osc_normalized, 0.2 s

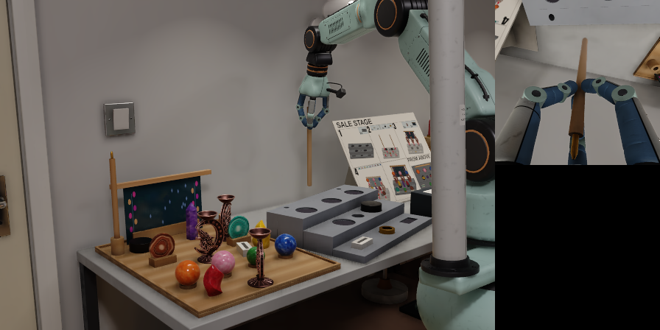R 652 -117 294, 23 -6 -97, 28 96 1, 9, tips 0 -9 146, 12 7 146, -13 8 146. Base. Camera -583 952 469, 81 -55 -18, -56 -83 -2

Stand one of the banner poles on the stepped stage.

[-0.058, -0.274, -0.020, 0.004, 0.015, -0.157, 1.00, 0.000, 0.000, 0.000, 0.000, 0.000, 0.000, 0.000, 0.000, 0.000, 0.000, 0.000, 0.000]
